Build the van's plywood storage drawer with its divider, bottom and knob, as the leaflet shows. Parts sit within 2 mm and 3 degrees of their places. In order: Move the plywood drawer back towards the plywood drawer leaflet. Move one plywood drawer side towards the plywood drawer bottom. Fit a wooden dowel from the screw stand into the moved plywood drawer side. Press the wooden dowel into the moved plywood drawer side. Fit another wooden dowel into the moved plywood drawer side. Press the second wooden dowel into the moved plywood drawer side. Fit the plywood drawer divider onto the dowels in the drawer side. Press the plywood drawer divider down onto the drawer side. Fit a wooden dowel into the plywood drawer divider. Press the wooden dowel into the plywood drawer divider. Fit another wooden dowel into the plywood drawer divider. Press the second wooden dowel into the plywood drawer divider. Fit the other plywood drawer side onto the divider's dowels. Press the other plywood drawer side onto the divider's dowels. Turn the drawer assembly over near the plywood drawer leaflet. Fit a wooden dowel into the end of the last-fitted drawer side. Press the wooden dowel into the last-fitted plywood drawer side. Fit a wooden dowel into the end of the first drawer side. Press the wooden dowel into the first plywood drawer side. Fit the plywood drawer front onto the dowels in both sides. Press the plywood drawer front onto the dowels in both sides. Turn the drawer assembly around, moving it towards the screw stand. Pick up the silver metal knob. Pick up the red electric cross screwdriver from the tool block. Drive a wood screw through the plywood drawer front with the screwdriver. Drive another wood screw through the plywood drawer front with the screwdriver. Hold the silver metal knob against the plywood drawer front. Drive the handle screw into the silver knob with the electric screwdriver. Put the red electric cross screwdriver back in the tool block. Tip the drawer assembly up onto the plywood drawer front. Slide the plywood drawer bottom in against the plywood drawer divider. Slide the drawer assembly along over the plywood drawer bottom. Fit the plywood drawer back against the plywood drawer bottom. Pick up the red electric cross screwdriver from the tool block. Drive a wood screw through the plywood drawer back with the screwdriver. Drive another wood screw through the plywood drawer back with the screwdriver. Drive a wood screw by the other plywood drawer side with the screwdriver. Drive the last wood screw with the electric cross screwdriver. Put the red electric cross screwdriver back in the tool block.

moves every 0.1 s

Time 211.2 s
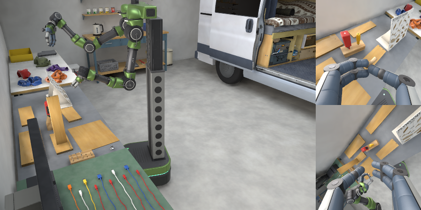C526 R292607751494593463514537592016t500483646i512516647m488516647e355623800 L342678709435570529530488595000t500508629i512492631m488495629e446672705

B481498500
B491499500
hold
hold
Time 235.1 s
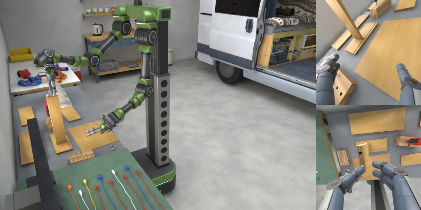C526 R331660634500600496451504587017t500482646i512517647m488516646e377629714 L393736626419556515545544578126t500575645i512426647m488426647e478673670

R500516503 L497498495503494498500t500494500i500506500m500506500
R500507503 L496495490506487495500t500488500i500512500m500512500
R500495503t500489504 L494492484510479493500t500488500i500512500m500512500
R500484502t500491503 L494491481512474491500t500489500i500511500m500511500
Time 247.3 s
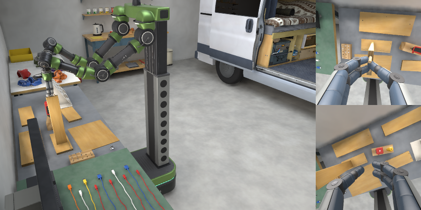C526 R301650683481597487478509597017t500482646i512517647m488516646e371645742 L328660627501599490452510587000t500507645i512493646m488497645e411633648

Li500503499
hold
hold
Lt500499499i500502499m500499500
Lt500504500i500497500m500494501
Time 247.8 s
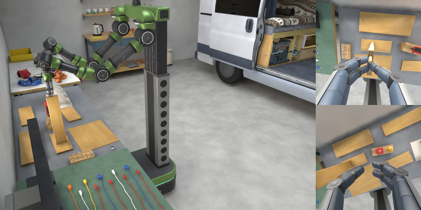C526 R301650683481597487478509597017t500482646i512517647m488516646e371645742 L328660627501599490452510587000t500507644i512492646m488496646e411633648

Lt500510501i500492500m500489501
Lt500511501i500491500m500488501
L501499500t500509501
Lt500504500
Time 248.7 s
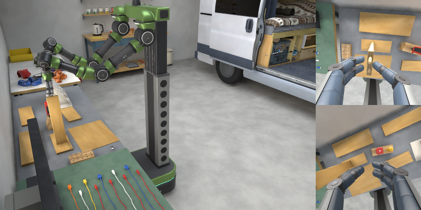C526 R301650684481597487478509597017t500482646i512517647m488516646e371645742 L327659627501599490452509587018t500518645i512483647m488483647e411632647

L502486486508500501500
L502493485509500501500
L502500489
L502507496
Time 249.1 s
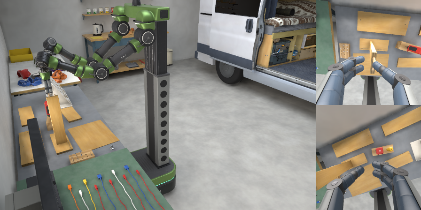C526 R301650684481597487478509597017t500482646i512517647m488516646e371645742 L327656623500600498452502588018t500518645i512483647m488483647e410629643

L502510499501500500500
L502512501
L501514500
L502517499
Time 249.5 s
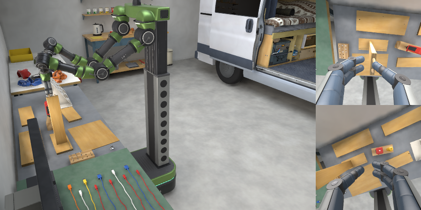C526 R301650684481597487478509597017t500482646i512517647m488516646e371645742 L327657623499600500452500588017t500517644i512483647m488483647e411629642

L502519499
L502520499t500502502
L502522498t500503503
L503524498t500505504
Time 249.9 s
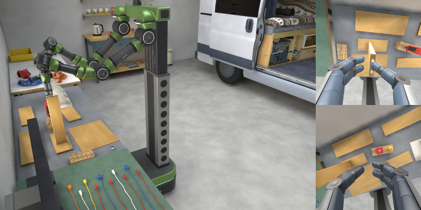C526 R302649684481597487478509597017t500482646i512517647m488516646e371645742 L327659623498600500452499588014t500514643i512483647m488483647e411629642

L503526498499500498500t500506504
L503526497t500508505
L503525497t500509505
Lt500510506
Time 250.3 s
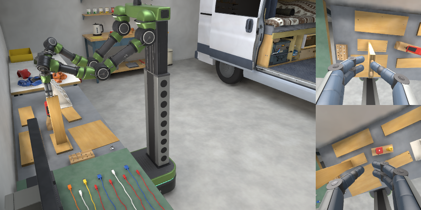C526 R302649684481597487478509597017t500482646i512517647m488516646e371645742 L327661623497600501453498588013t500513643i512483647m488483647e411629642

Lt500512506
Lt500513506
Lt500514506
Lt500514506
Lt500514506
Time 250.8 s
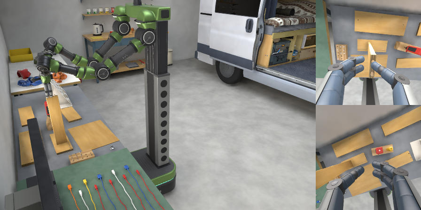C526 R302650684481597487478509597017t500482646i512517647m488516646e371645742 L327661623497600501453498588014t500515644i512483647m488483647e411629642

Lt500514506
Lt500515506
R500505501500502500500t500492500i500508500m500509501 L504519498
R500514506500505499500t500484500i500516500m500517501 L504511499t500515505
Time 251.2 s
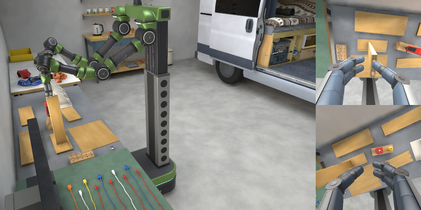C526 R302650684481597487479509597025t500478646i512520647m488520647e371645742 L327660622497600501452498588018t500518646i512483647m488483647e411629642

R502528515500510498500t500477500i500523500m500524500 L503501499t500514505
R503542524500514497500t500474500i500527500m500527500 L503490500
R506552532500518496500t500473499i500528499m500528499 L502482502t500509503
R507558538500521496500t500472499i500528499m500528499 L502476503t500502500
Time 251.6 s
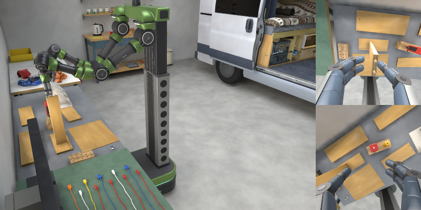C526 R302666692483598490497509600088t500447646i512552647m488552647e378654748 L327657622500600500452500588030t500530650i512483647m488483647e411629642

R509561541500523496500t500477499i500523499m500523499 L503478503t500491496
R509563542500523496500 Lt500489496
R509564540500523495500t500494500 Lt500491496
R507564539500523495500
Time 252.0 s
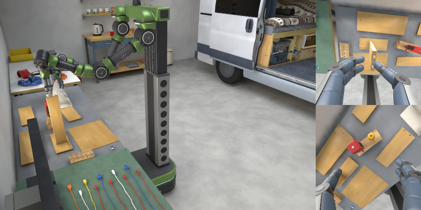C526 R305685706486599494522509597124t500429645i512570647m488570646e391663757 L328652622500600500452500588020t500520646i512483647m488483647e410627642

R506565539500523496500 Lt500498499
R507565539500523496500
R508565540501523496500
R508564540501523496500
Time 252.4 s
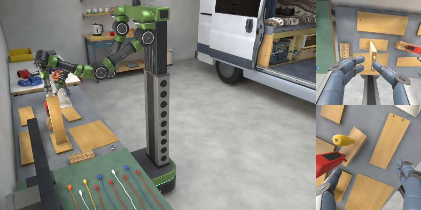C526 R307711721492600498552506585125t500428646i512570647m488571646e402669764 L327653622500600500452500588018t500518645i512483647m488483647e410627642

R508564540500522496500 L502499501
R507564540500522496500
R507561538500522496500
R506555534500520496500
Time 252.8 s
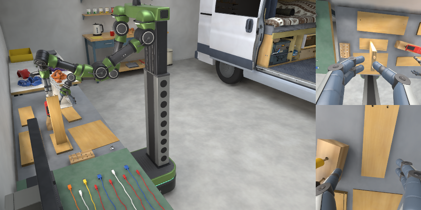C526 R309731733496600499571503570125t500428646i512570647m488571646e408671768 L328653622500600500452500588018t500518645i512483647m488483647e410627642

R506546529501517497500
R504533521501512498500
R503520513501507499500
R502510507500504500500
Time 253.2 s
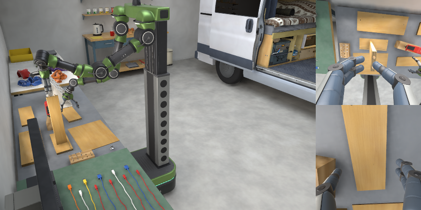C526 R310745742500600500582500557125t500428646i512570647m488571646e408671769 L327653622500600500452500588018t500518645i512483647m488483647e410627642

hold
hold
hold
hold
R500511500
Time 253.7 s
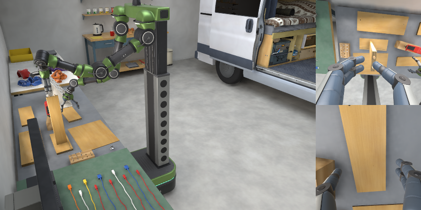C526 R310746742500600500583501556125t500428646i512570647m488571646e409671769 L328653622500600500452500588018t500518645i512483647m488483647e410627642

R500521500
R500526500
R501523500
R501520500
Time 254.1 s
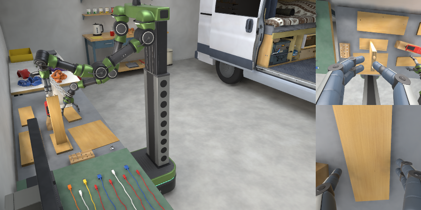C526 R310754742500600500583500556125t500428646i512570647m488571646e406670769 L327653622500600500452500588018t500518645i512483647m488483647e410627642

R501516500500500500500
R501510500
hold
R502501500
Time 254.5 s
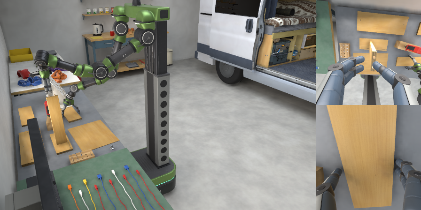C526 R310758742500600500583500556125t500428646i512570647m488571646e404670768 L328653622500600500452500588018t500518645i512483647m488483647e410627642

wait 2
Rt500505500i500495500m500494500
hold
Rt500504500i500495500m500495500
Rt500504500i500495500m500495500
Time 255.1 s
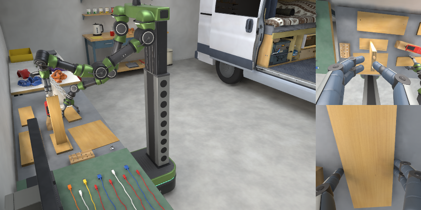C526 R310758742500600500583500556114t500433646i512565647m488564647e404670768 L328653622500600500452500588018t500518645i512483647m488483647e410627642

Rt500504500i500495500m500495500
Rt500504500i500495500m500495500
Rt500504500i500501500m500501500
Rt500509501i500493501m500493501
Rt500531502i500476502m500476502
Rt500549496i500459499m500459499
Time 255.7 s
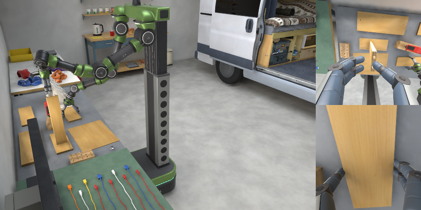C526 R310758742500600500583500556105t500439646i512561647m488561647e404670768 L327653622500600500452500588018t500518645i512483647m488483647e410627642

R501495500t500554492i500456497m500455497 L507500497499499501500
R501488500t500555491i500454496m500454496 L516502491499496502500
R501477500501499500500t500554491 L530506481497492504500
R502464501502498501500 L545509471496489506500
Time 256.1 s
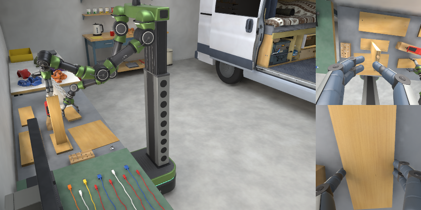C526 R310756742500600500583500556103t500441646i512560647m488561647e405670769 L330653620499600499450501587018t500518645i512483647m488483647e413632641

R505455503504494503500 L557513463495486507500
R510453505508487505500 L564514458494484508500
R513458507512482507500 L566515457494483508500
R512463507515479509500 L566515457494483508500
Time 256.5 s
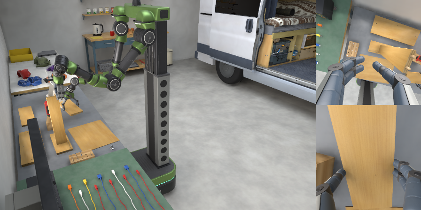C526 R313740744494600508575499566103t500441646i512560647m488561647e413672770 L352658605489599490434500575018t500518645i512483647m488483647e430648640

R508467506515478509500 L565516457494483508500
R503469504515477509500 L565516457493483508500
R499470502515477509500 L563515458493483508500
R497470499515477509500 L559513462494484507500
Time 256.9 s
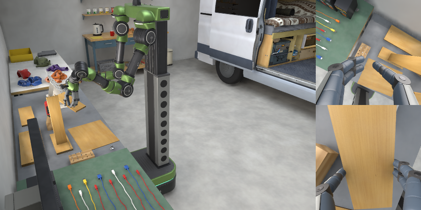C526 R314729746479595522554493584103t500441646i512560647m488560647e419673771 L374664590482596480420498560018t500518645i512483647m488483647e449660641

R496470498514478510500 L549511468495487506500
R495470495514478510500 L537508477496490504500
R493470493514478510500 L523505485497494503500
R492470492515478509500 L512502493498497501500
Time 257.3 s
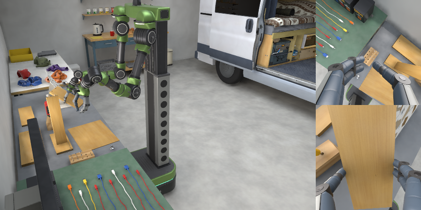C526 R312720745463588529534484593103t500441646i512560647m488560647e421673771 L388667580480594473413495549018t500518645i512483647m488483647e459664644

R492470489514478509500
R491470488514478510500
R492470485514478510500
R492469484514478510500
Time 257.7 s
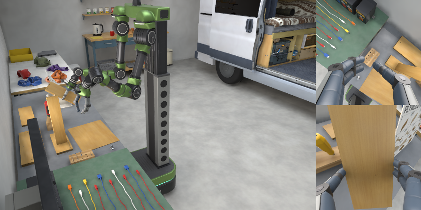C526 R308708740442576531508467594103t500441646i512560647m488560647e421673770 L390668579480594471412495548018t500518645i512483647m488483647e459665644

R492468481514477510500
R493469480514477510500
R493469478514478510500
R494470477514478510500
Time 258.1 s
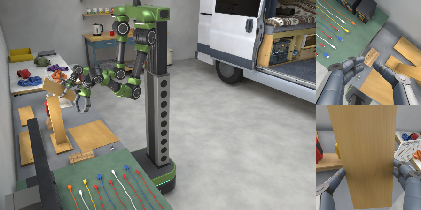C526 R305699734428564526489453588103t500441646i512560647m488560647e420673769 L390668579480594471412495548018t500518645i512483647m488483647e459665644

R494469475513478510500
R495470473513477510500
R496470472513477510500
R497471470514477510500
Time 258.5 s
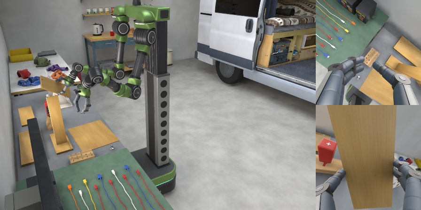C526 R302687723414550512472435571103t500441646i512560647m488560647e418673767 L390668579480594471412495548018t500518645i512483647m488483647e459665644

R499472470514478510500
R500472468513478510500
R501473468513478510500
R502473466513477510500
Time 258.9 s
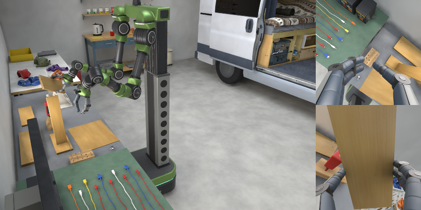C526 R301677711408538494464421550103t500441646i512560647m488560647e416672765 L390668579480594471412495548018t500518645i512483647m488483647e459665644

R504475466514477510500
R506476465514477510500
R507476465513478510500
R508477465513478510500
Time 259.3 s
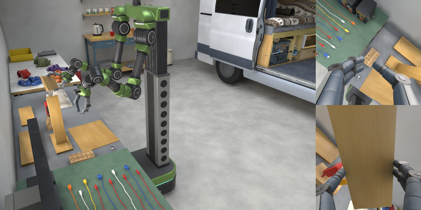C526 R302668698408530474464410525103t500441646i512560647m488560647e413671761 L390668579480594471412495548018t500518645i512483647m488483647e459665644

R509478465513478510500
R510479465513477511500
R509483472511481508500
R506490484506489505500
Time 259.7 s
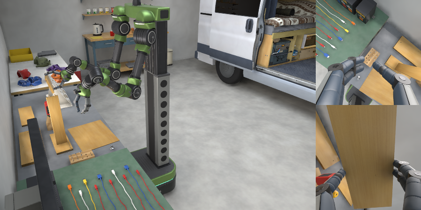C526 R306661685414525455472404501103t500441646i512560647m488560647e410670758 L390668579480594472412495548018t500518645i512483647m488483647e459665644

hold
hold
R501499502500500500500
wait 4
L500499502
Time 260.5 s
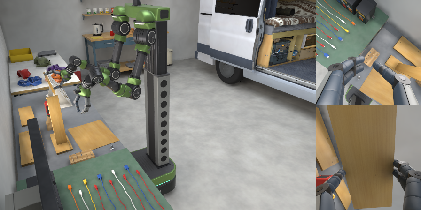C526 R306661683416524452474404498103t500441646i512560647m488560647e409670757 L390668579480594472412495548018t500518645i512483647m488483647e459665644

hold
R500498502
hold
hold
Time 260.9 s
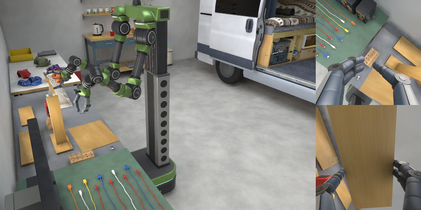C526 R306660683416524452474404498103t500441646i512560647m488560647e409670757 L389668579480594472412495548018t500518645i512483647m488483647e459665644

hold
R506494489505492504500
R511488477509484507500
R514485469513479509500
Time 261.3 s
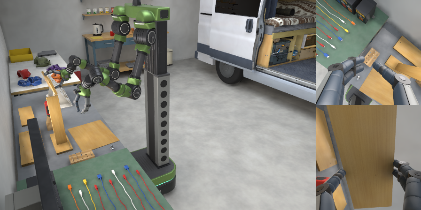C526 R308658678420524444479403488103t500441646i512560647m488560647e408669756 L389668579480594471412495548018t500518645i512483647m488483647e459665644

R515484467513478510500
R517486467514477510500
R517487468513477510500
R518488470513477510500
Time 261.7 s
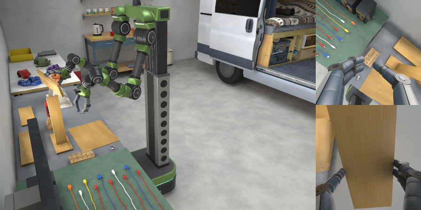C526 R314654666435526428497405468103t500441646i512560647m488560647e405667751 L389668579480594472412495548018t500518645i512483647m488483647e459665644

R518489472513478510500
R519490473514478510500
R519491473514478510500
R520492475514477510500
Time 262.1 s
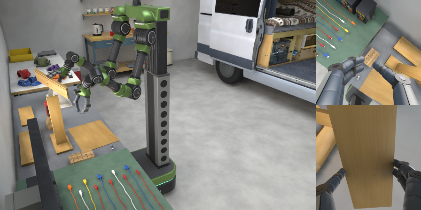C526 R321651655453532418520413455103t500441646i512560647m488560647e402665746 L389668579480594472412495548018t500518645i512483647m488483647e459665644

R520493476513477510500
R519494479513478510500
R519495480513478510500
R519496482514478510500
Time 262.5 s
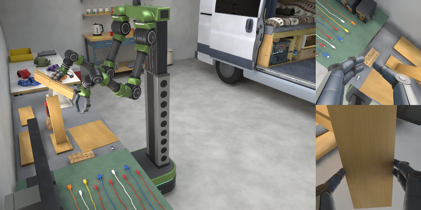C526 R328650647472542414543425450103t500441646i512560647m488560647e400662740 L389668579480594472412495548018t500518645i512483647m488483647e459665644

R518496483514478510500
R517498484514478510500
R516498486514478510500
R515499488514478510500
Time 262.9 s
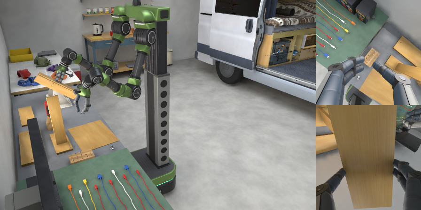C526 R334650641489555417565441453103t500441646i512560647m488560647e398659734 L390668579480594472412495548018t500518645i512483647m488483647e459665644

R515498489514478510500
R513498490514478510500
R512499492514478510500
R510499493514478510500
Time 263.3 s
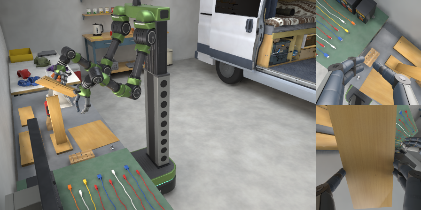C526 R338650637502566425581456462103t500441646i512560647m488560647e396655729 L390668579480594472412495548018t500518645i512483647m488483647e459665644

R509500494515478510500
R507499495515478510500
R505499496515478510500
R503499497514478510500
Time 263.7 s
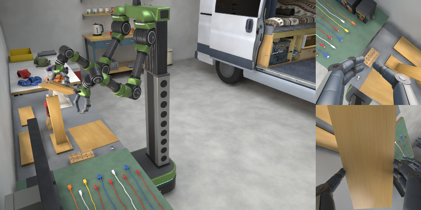C526 R341651635511580441594472480103t500441646i512560647m488560647e394650723 L390668579480594472412495548018t500518645i512483647m488483647e459665644

R501499498514479510500
R499499499514479510500
R497499499515479510500
R495499498515478510500
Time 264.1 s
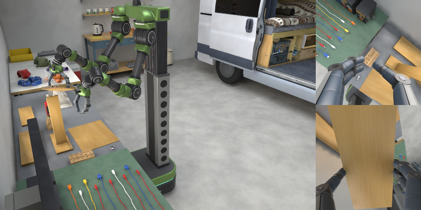C526 R341652634514591462599487505103t500441646i512560647m488560647e392645718 L390668579480594472412495548018t500518645i512483647m488483647e459665644

R492499498515478510500
R488499498515478510500
R484499498515479511500
R479501498515479511500
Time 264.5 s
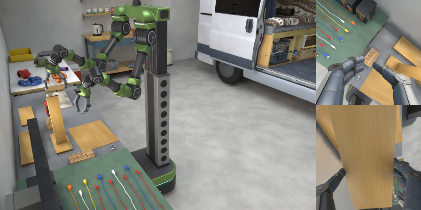C526 R336653633509598483595496530103t500441646i512560647m488560647e390639712 L390668579480594472412495548018t500518645i512483647m488483647e459665644

R476503497514480510500
R477503496512482509500
R481502497509486507500
R488500499505492504500
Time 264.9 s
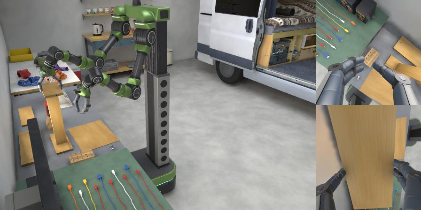C526 R328654632501600499587499549103t500441646i512560647m488560647e387632708 L389668579480594472412495548018t500518645i512483647m488483647e459665644

R494499501503496502500
R498498502501499501500
R500498502
hold
hold
